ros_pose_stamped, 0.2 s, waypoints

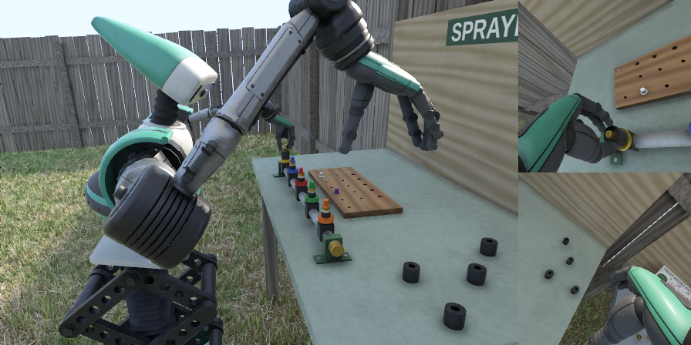R 453 -397 355, 1 0 -100, 100 0 1, 96, tips 15 -12 123, 21 106 124, 4 106 125, -13 107 122, -28 104 102. L 459 477 144, 0 -1 -100, -92 -39 0, 23, tips 14 -26 126, 25 -65 127, 6 -63 126, -10 -40 66, -22 -39 60. Base. Camera 217 -890 485, 9 95 -31, 99 -11 -5
right_pose: {position: {x: 0.4530, y: -0.3971, z: 0.3554}, orientation: {x: 0.707, y: 0.708, z: 0.001, w: 0.003}}
right_gripper: {position: 0.0960}
right_thumb: {thumb_x: 0.0150, thumb_y: -0.0121, thumb_z: 0.1231}
right_index: {index_x: 0.0211, index_y: 0.1057, index_z: 0.1242}
right_middle: {middle_x: 0.0039, middle_y: 0.1063, middle_z: 0.1253}
right_ring: {ring_x: -0.0125, ring_y: 0.1067, ring_z: 0.1216}
right_little: {little_x: -0.0281, little_y: 0.1044, little_z: 0.1022}
left_pose: {position: {x: 0.4594, y: 0.4765, z: 0.1436}, orientation: {x: 0.835, y: -0.551, z: 0.001, w: 0.003}}
left_gripper: {position: 0.0227}
left_thumb: {thumb_x: 0.0142, thumb_y: -0.0261, thumb_z: 0.1263}
left_index: {index_x: 0.0249, index_y: -0.0647, index_z: 0.1265}
left_middle: {middle_x: 0.0064, middle_y: -0.0628, middle_z: 0.1264}
left_ring: {ring_x: -0.0096, ring_y: -0.0401, ring_z: 0.0660}
left_little: {little_x: -0.0215, little_y: -0.0392, little_z: 0.0595}
base: {forward: 0.0000, left: 0.0000, turn_left: 0.000}

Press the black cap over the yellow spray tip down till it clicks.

right_pose: {position: {x: 0.4525, y: -0.3976, z: 0.3558}, orientation: {x: 0.707, y: 0.708, z: 0.001, w: 0.003}}
right_thumb: {thumb_x: 0.0149, thumb_y: -0.0120, thumb_z: 0.1231}
right_index: {index_x: 0.0211, index_y: 0.1056, index_z: 0.1242}
left_pose: {position: {x: 0.4589, y: 0.4758, z: 0.1477}, orientation: {x: 0.833, y: -0.553, z: 0.001, w: 0.003}}
left_gripper: {position: 0.0160}
left_thumb: {thumb_x: 0.0148, thumb_y: -0.0321, thumb_z: 0.1247}
left_index: {index_x: 0.0238, index_y: -0.0624, index_z: 0.1259}
left_middle: {middle_x: 0.0069, middle_y: -0.0617, middle_z: 0.1259}
left_ring: {ring_x: -0.0096, ring_y: -0.0402, ring_z: 0.0662}
left_little: {little_x: -0.0214, little_y: -0.0393, little_z: 0.0596}
base: {forward: 0.0000, left: 0.0001, turn_left: 0.000}
